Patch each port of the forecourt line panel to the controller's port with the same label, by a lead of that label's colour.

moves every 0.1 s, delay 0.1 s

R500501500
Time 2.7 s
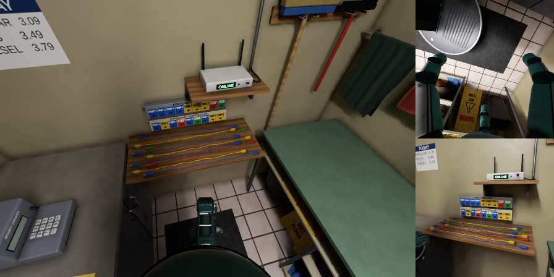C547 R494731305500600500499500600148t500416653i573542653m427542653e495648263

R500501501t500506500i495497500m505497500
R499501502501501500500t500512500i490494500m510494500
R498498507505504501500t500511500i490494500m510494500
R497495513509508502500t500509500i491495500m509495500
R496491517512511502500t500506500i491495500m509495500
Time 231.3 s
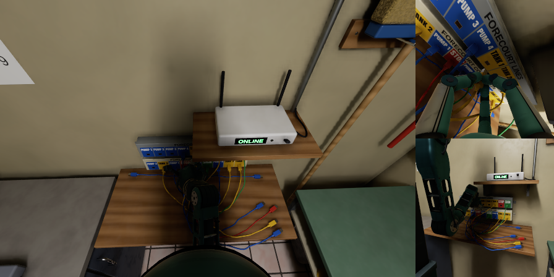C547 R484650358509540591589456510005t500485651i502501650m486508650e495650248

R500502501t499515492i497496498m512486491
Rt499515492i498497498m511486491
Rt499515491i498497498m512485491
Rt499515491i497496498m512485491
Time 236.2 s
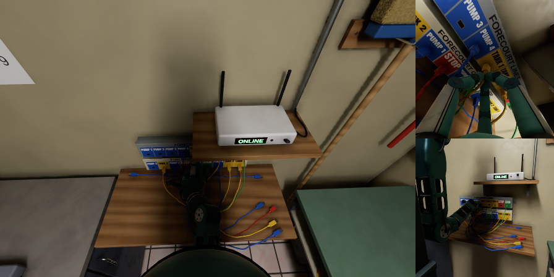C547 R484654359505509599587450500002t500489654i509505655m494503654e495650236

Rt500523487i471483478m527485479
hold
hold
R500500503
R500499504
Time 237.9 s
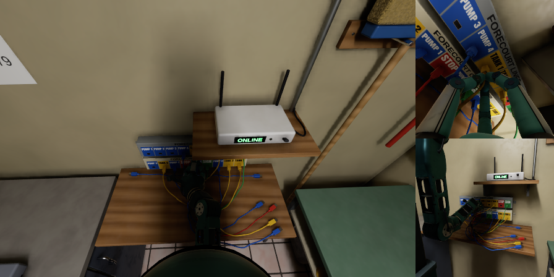C546 R484653364504509599587450501000t500493653i508505654m494503653e495650243

R500501503i488493494m510495495
R500501500t500502497i493496495m504498496
R500501498t500493499i503502497m495503498
R500501497t500487499i509505498m488507499
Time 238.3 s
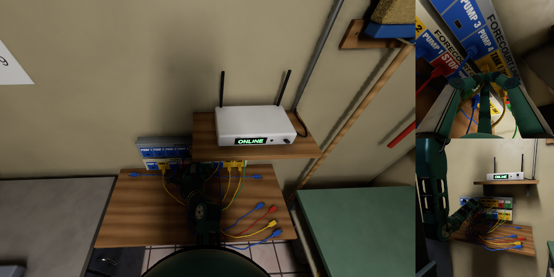C547 R484653360505509599587450501000t500492653i509505654m494503653e495650238

R500500495t500487500i510506499m487507500
R500501491t500490500
R500501488i503502501m497502501
R500499490500499500500t500495500i505503500m495503500
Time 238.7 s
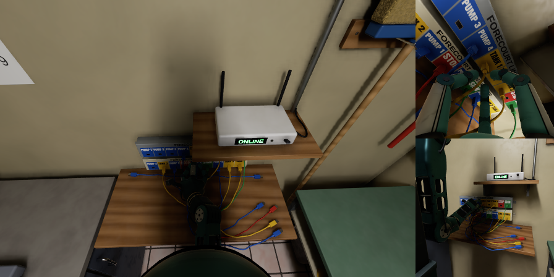C547 R484653357505509599587450500026t500477652i518511652m482510652e495650236

R497494493t500495500i506503500m494504500
R489486493497496500500
R478478491494493499500
R466477493491490499500
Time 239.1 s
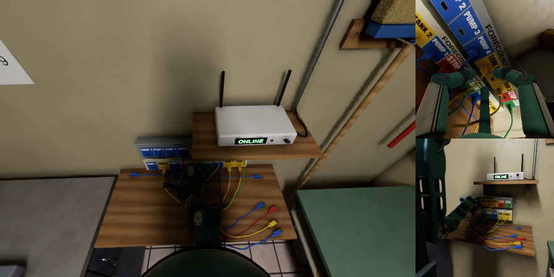C547 R481649354501512599586450505038t500472652i524514652m476514652e495649233

R456482496489489498500
R450491500488488497500
R447499502487488497500
R447506503487488497500
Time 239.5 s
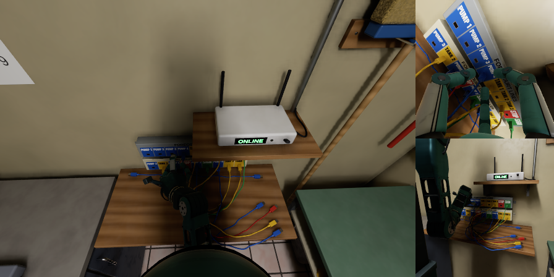C547 R462643353487527595582450526040t500472652i524514652m476514652e495650243

R448511504488488496500
R450517504489487496500
R451521505490487496500
R454526506491486496500
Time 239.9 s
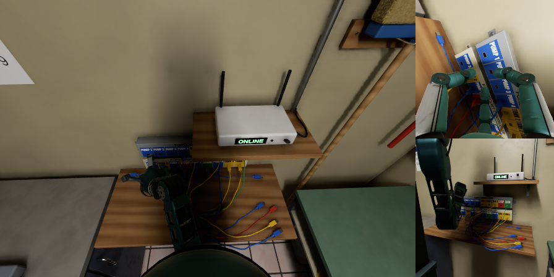C547 R441648354473543586574452547040t500472652i524514652m476514652e490648257

R457529507493485496500
R461535508495485496500
R466539510496484497500
R473543512498484498500
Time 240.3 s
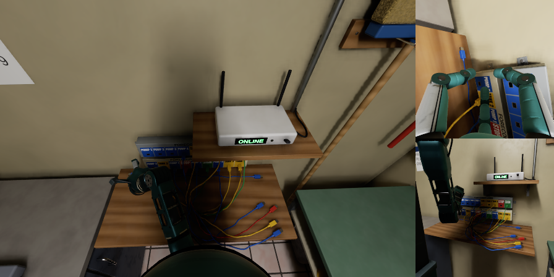C547 R423661357460553575559453565040t500472652i524514652m476514652e484645268

R480546514500484500500
R487546516502485501500
R492542517503487502500
R496530512503491502500
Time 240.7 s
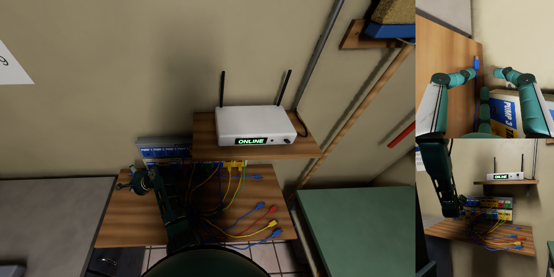C547 R415679363444552565543452576040t500472652i524514652m476514652e480641277

R499518506
R500508502
hold
R500501500
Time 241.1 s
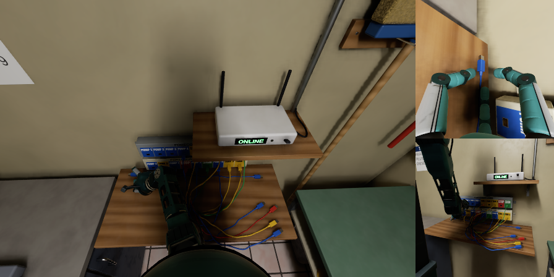C547 R414685365440550563540451577040t500472652i524514652m476514652e480639282

hold
hold
R498501500500499500500
R495501501
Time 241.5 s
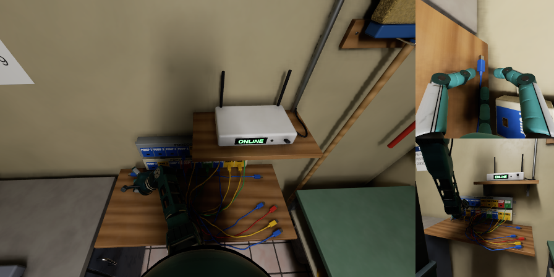C547 R414685365440550562540451577040t500472652i524514652m476514652e480639282

R488501502499499501500
R482501503498499502500
R477502504497498503500
R476502505497498503500
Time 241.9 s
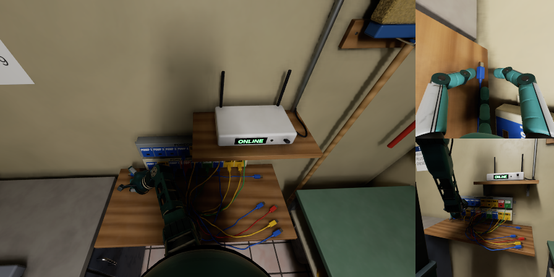C547 R408685366438550561539453579040t500472652i524514652m476514652e477637285

R482503506497498502500
R489504507
R498506508
R503508508
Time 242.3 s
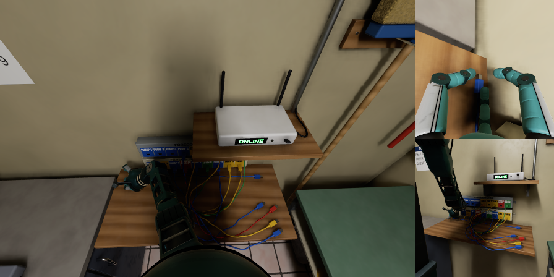C547 R402686369435550558539456581039t500472652i524514652m476514652e473631292

R506510508m498501501
R505510507
R504510504m494504503
R503509502t500502500i498499500m497502503
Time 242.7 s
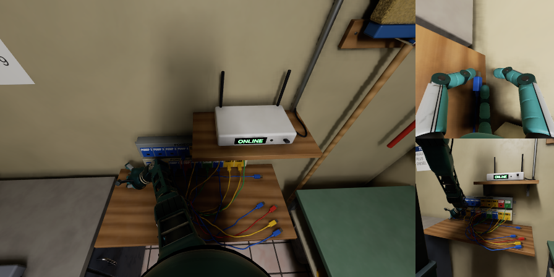C547 R403687372435549558539456581035t500472652i524514652m482511650e471626297

Rt500504500i496498500m499500502
R501508499m500500502
R501509499t500504500i496498500m500500502
R500509498t500504500i496498500m500500502
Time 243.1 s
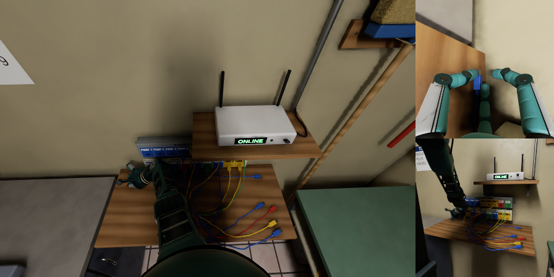C547 R403688373435549558539456581027t500476652i521512652m486508650e471625298

Rt500504500i496498500m500500502
Rt500504500i496498500m500500502
Rt500499500i496498500m500500502
Ri496497500m500500502
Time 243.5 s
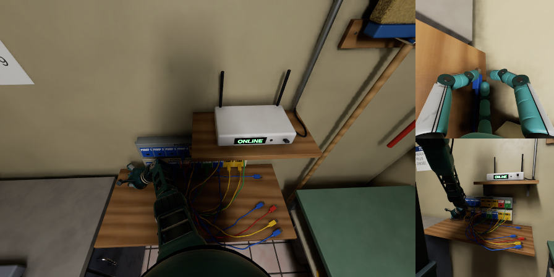C547 R403688373435549558539456581018t500479653i517510652m490506650e471625299

Ri496497500m500500502
Ri496497500m500500502
Ri495497500m500500502
Ri495497500m501500502
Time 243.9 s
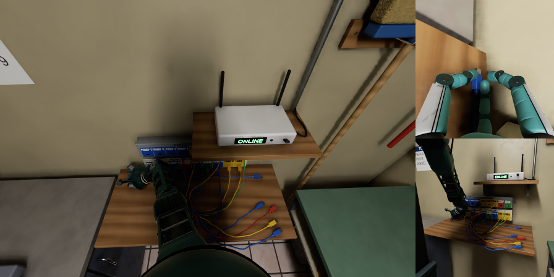C547 R403688373435550558539456581013t500477652i512507653m493504650e471625299

Ri495497500m501499502
Ri495497500m502499502
Rt500502499i497498498m499500500
Rt500506498i492496495m504498497
Ri492495494m504498496
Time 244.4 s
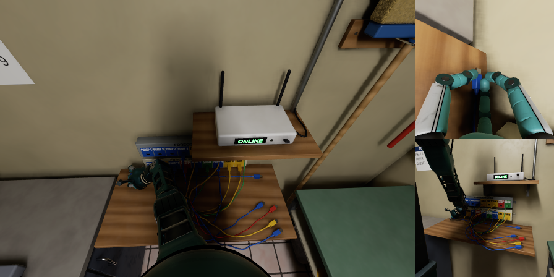C547 R403688373435550558539456581009t500477652i509505654m495503652e471625299

Rt500506498m505497497
hold
R499504497
R497501494
